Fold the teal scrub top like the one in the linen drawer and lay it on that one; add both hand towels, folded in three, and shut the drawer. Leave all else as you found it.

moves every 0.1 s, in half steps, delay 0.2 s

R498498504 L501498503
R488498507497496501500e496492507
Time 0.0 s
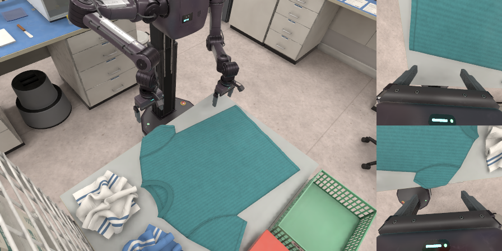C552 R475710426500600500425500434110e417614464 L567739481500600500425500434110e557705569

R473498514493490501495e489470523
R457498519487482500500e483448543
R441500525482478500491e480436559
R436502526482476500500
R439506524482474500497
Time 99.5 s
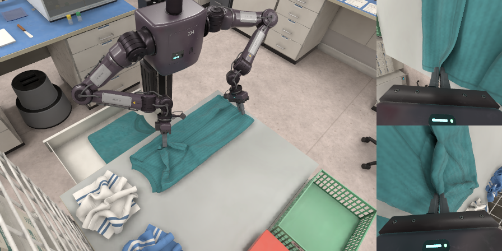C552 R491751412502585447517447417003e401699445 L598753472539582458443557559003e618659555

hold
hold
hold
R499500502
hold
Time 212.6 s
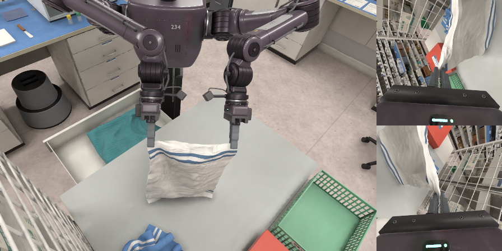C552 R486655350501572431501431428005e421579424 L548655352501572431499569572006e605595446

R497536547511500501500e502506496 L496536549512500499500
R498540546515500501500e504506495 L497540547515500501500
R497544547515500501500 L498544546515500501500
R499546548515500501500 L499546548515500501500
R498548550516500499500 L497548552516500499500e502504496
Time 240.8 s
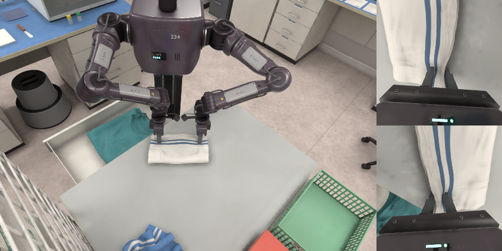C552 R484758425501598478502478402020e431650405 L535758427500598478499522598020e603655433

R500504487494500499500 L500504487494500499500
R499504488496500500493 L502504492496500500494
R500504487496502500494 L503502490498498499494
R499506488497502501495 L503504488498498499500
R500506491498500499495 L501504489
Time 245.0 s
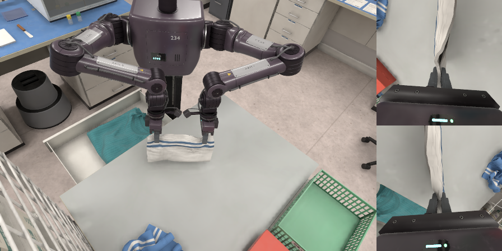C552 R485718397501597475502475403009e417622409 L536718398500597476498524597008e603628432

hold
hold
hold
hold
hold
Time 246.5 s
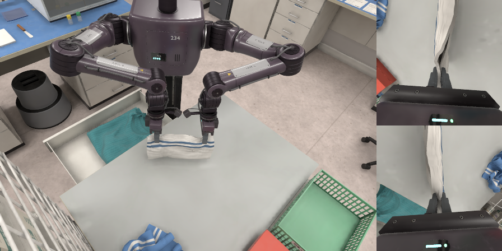C552 R485718397501597475502475403009e417622409 L536718398500597476498524597008e603628432

hold
hold
hold
hold
hold
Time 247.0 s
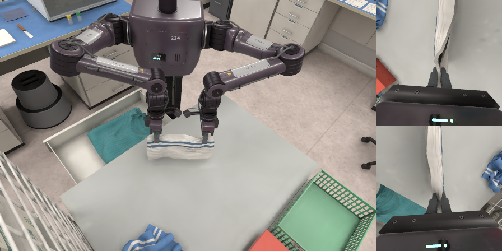C552 R485718397501597475502475403009e417622409 L536718398500597476498524597008e603628432

hold
hold
hold
hold
hold
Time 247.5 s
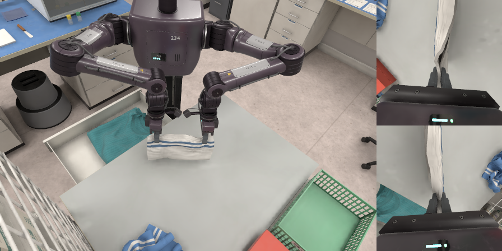C552 R485718397501597475502475403009e417622409 L536718398500597476498524597008e603628432

hold
hold
hold
hold
B500500498
B500500492
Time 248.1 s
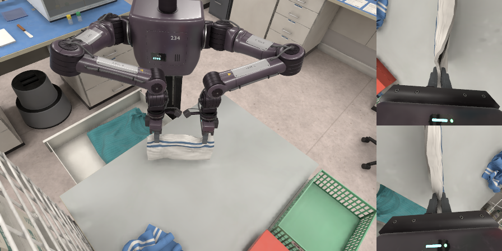C552 R485718397501597475502475403009e417622409 L536718398500597476498524597008e603628432

B500500481
B500500469
B500500458
B500499449
B500499441
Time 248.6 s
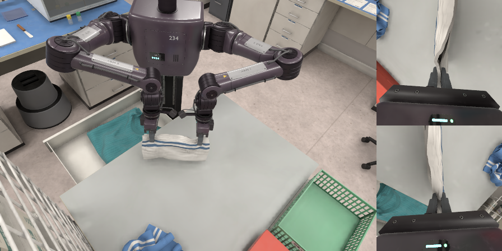C552 R476718398498597475493475403009e409622416 L527718395498597476507524597008e597628422

B500500435
B500500429
B499500425
B499499423
B500499423
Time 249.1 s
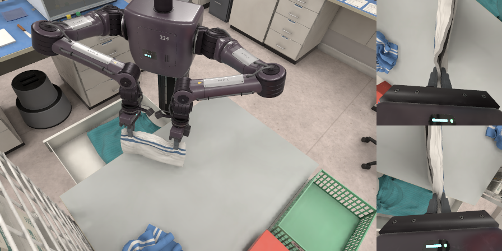C552 R451718405492597477469475408008e391622439 L499718389492597477531524592008e574628398

B500500425
B500500429
B500499433
B500499439
B500500448
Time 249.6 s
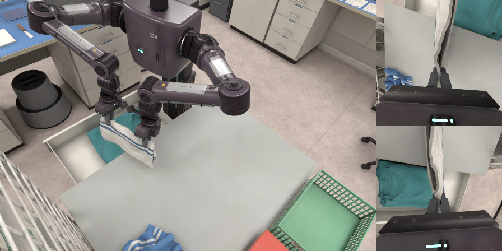C552 R426718421486597480444475421008e378622470 L468718391486597480556524580008e542628379

B500500457
B500500466
B500500477
B500500489
hold
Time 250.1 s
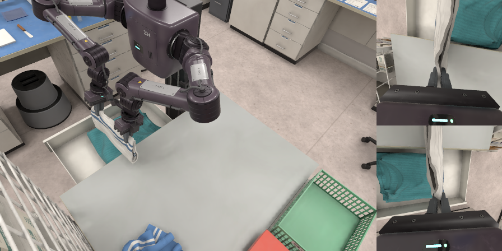C552 R415718432483597482433475430008e375622488 L452718396483597483567524570008e523628372

hold
R501498503500500500500 B500500500
hold
R495498502 L495498502
R480500504 L479498503
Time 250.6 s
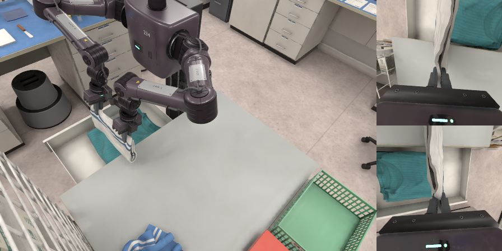C552 R414718432483597482433475430008e375622488 L451718396483597483568524570008e522628372

R464500505499504502500 L462500501499502502500
R449500504 L445500500497504501500
R440500504497504501500 L434500499497504501500
R437502505497506501500 L431500500499504502500
R440502504 L436502500499504502500
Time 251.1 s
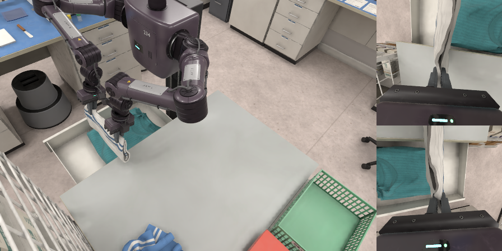C552 R404718432482597482432474432008e371623495 L439718395482597482569525568008e511628372

R445504500499504502500 L441504498497504501500
R448504497499506502500 L443504494497504501500e450498511
R451504496 L446504492499504502500
R453504495497504501500 L451504491498504504500
R455506491e497500510 L455506491
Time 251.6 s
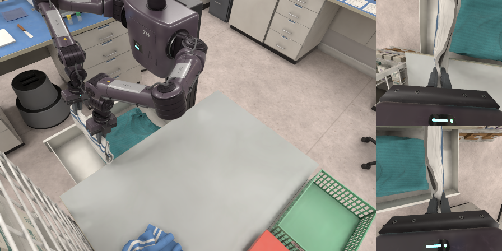C552 R388720431480596482429473434008e368624503 L422720394481596482571526566008e498628375

R458508491499502502500 L456508490
R461510490 L459510489497502501500
R462514490497502501500 L461514488
R462516490496502503500 L461518488499500502500
R462518490 L462518490498500504500
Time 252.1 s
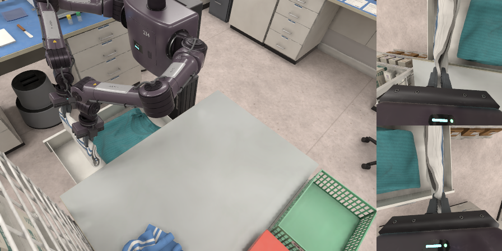C552 R376723428479596481429472436008e367625505 L410723390479596481571528564008e489631378

R465520490499500502500 L465520490
R468524489 L469524487
R469526487497500501500 L469526487e467512517
R469526487 L470526488497500501500
R471528486 L473526487
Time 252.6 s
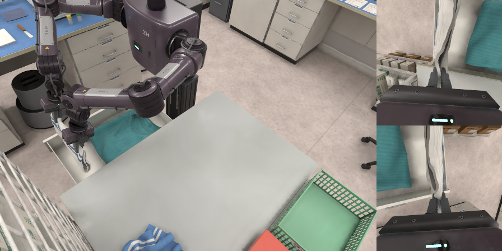C552 R366730425478596480429471436008e367629504 L400730387478596481571529564008e481635381

R476526486498502504500 L479528488499500502500
R484520488 L485522490
R491512491 L493512492499502502500
L499504497
hold
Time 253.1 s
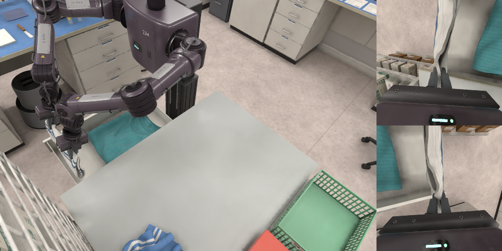C552 R359737421477595480429469436008e368634500 L394737383478595480571530564008e476639384

L502498501497500501500
R502498501
hold
hold
hold
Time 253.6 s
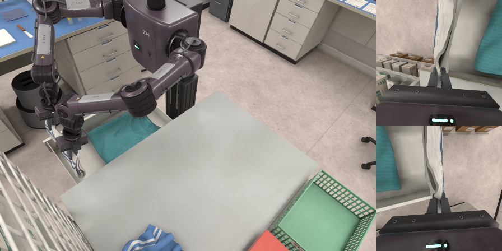C552 R359737421477595480429469436008e368634500 L393737383477595479571531564008e476639384

R503498499 L504498500
hold
hold
hold
hold
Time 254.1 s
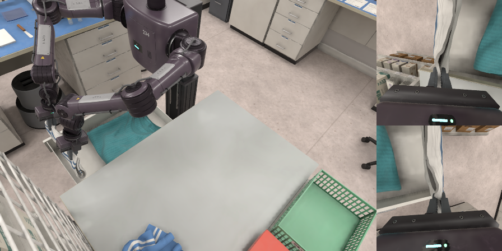C552 R359737421477595480429469436008e368634500 L394737383477595479571531564008e476639384

hold
R504496502
hold
hold
hold
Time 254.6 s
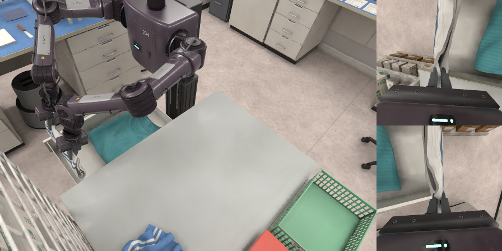C552 R359737421477595480429469436008e368634500 L394737383477595479571531564008e476639384

hold
hold
R502498501
hold
hold
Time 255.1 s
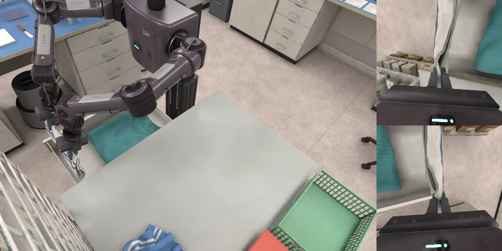C552 R359737421477595480429469436008e368634500 L394737383477595479571531564008e476639384

hold
hold
hold
hold
hold
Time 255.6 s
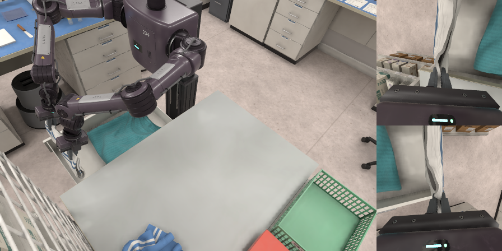C552 R359737421477595480429469436008e368634500 L394737383477595479571531564008e476639384

hold
hold
hold
hold
R500510496 L503510495
R499522488 L499522488
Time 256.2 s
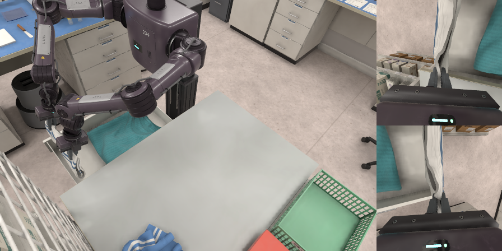C552 R359737421477595480429469436008e368634500 L394737383477595479571531564008e476639384

R497532483 L497534483
R495540482 L498540481
R496542485e512526470 L497540483
R497538488 L497538488
R495534491 L497536492
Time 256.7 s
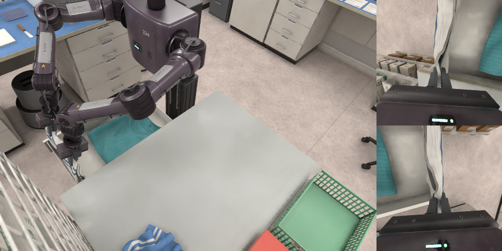C552 R358746417477595480429469436008e370640494 L392746379478595479571531564008e474645386

R496534494 L495534496
R495534497 L495532496
R496530498 L497530496
R500528500 L500530500
R504528502 L505528503
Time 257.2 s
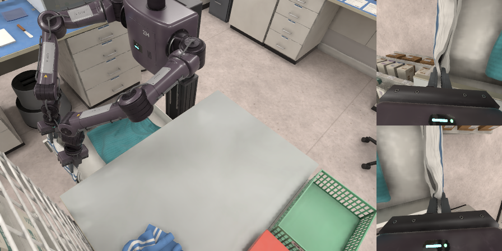C552 R357756415477595480429469436008e372646490 L391756377478595479571531564008e471652389

R511528510 L513528509
R517528515e501530507 L518526513e500512504
R522526519 L522526519
R524526523 L525526521
R525524521 L529526523
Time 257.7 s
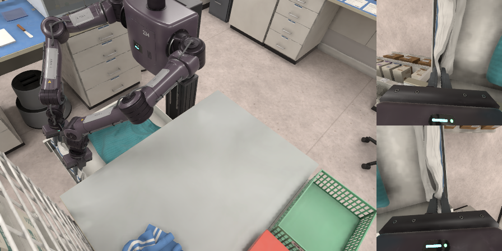C552 R360765417477595480429469436008e372652491 L394765379477595479571531564008e472656390

R527526522498500499500 L527526522
R527526522 L527526522
R526528524 L529528523
R528528525 L527526522
R529524523 L529526523
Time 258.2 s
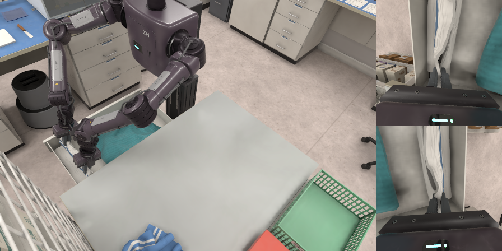C552 R366773423477595479429469436008e372657494 L401773385477595479571531564008e475660388

R531524524 L529524523
R526520524 L529522523
R525518521 L525518521e504506500
R523514518 L523512518e502504501
R521510517 L521510517e504506500
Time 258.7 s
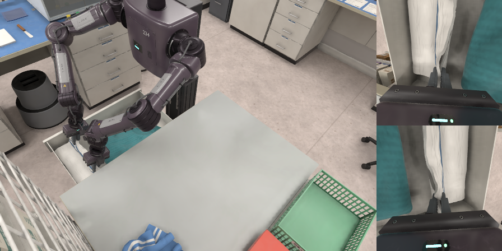C552 R374779430477595479429469436008e372661497 L408779392477595479571531564008e478663388

R517508515 L520510514e504506500
R514506512 L514506512
R510502507 L510502507
R506500505 L507500504
hold
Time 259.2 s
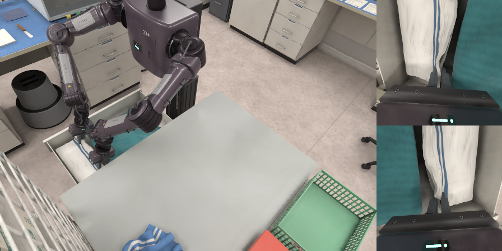C552 R378782433477595479429469436008e372662498 L412782395477595479571531564008e479664387

hold
hold
R505500504504500497512 L505498504504500497513
R507500508507500495522e503496488 L509500509505500494523
R509498509505500494500 L512498508505500494500
R511494510505500494500 L512494508505500494500
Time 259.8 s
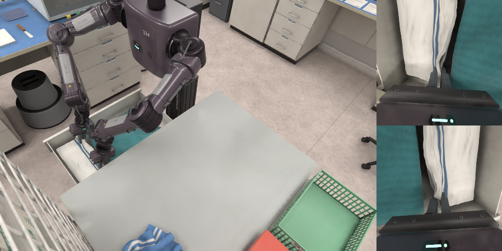C552 R378782434479596481429471436008e372662497 L413782396479596480571529564008e479664387

R511486510505500494500 L510486507505500494500
R512476508505500494506 L511476510507500495505
R514466512505502494500 L514466512506500492500
R520458514507500495504 L517460515505500494504
R515450514504500495500 L517450515504500497500
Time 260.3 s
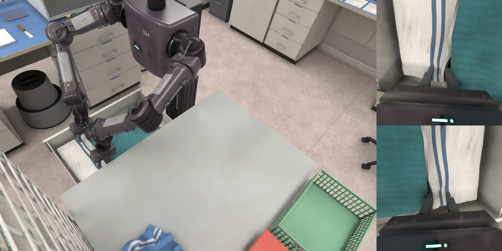C552 R381778436485598486428479434032e371659498 L415778398485598486572521566032e480661386

R513440511501500498504 L513440511501500498504e511462483
R510426507e488456512 L507426508e508454484
R506416505502500501504 L506416505500500500504e512454484
R505410504 L505410503e514452485
R505412503 L505412503e512454488
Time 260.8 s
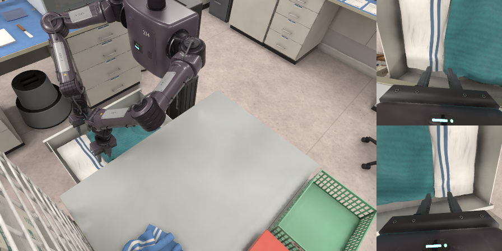C552 R384761439487598488427482434044e367648502 L418762401487598488573518566044e484651381

R503420504 L504420502e512458490
R502432501 L502432501
R501460503 L502460501
hold
R502500501500500500500
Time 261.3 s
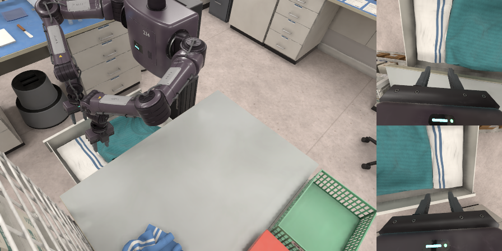C552 R385740439487598488427482434044e365638507 L419740401486598488573518566044e487640378

hold
hold
hold
B500500502
B500500511
B500500523
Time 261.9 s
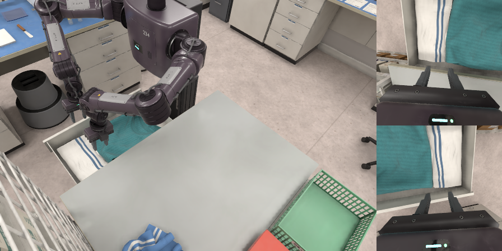C552 R385740439487598488427483434044e365638507 L419740401487598488573518566044e487640378

B500500534
B500500544
R503498499 B500499554
B500499562
B500499568
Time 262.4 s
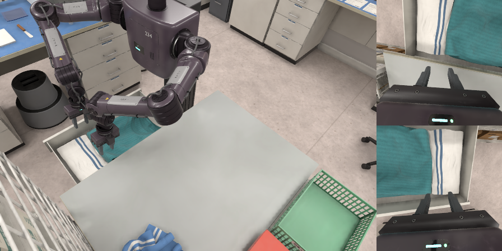C552 R392740427489598487436483426044e365638489 L431740393489598487564518574044e504640379

B500500572
B500500576
B500500576
B500499575
B500499572
